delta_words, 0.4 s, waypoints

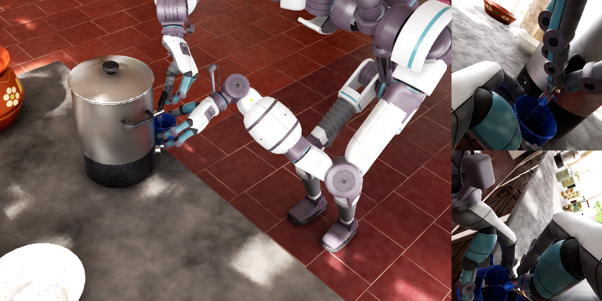R -100 850 1168, -38 87 -32, 64 0 -77, 0, tips 21 47 152, 30 62 154, 6 73 155. L -116 959 1159, -90 44 0, 0 0 100, 70, tips 22 -13 153, 30 -103 155, 6 -104 155. Camera 1021, 5 67 74, 100 -7 0

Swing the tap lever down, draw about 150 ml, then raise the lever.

R left 2 away 1 tipaway 0t500499500i499500500m500496499 L right 1 tipaway 0 close 14t501480498i500513499m500507499
